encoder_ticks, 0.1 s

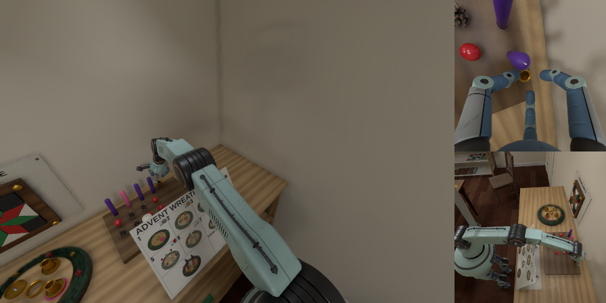R joints 8 67 42 15 47 24, 773 -59 108, 36 13 -92, 73 -66 19, 40, tips 0 -28 147, 24 13 146, -24 14 146. Torso joints 315. Base. Camera 30 148 782, 56 -57 -60, -71 -70 0
2134,2811,2527,2216,2583,2326,40,0,-28,147,24,13,146,-24,14,146,315,0,0,2048

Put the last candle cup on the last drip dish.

2133,2843,2515,2220,2564,2320,40,0,-29,147,25,14,146,-25,14,146,315,0,0,2048
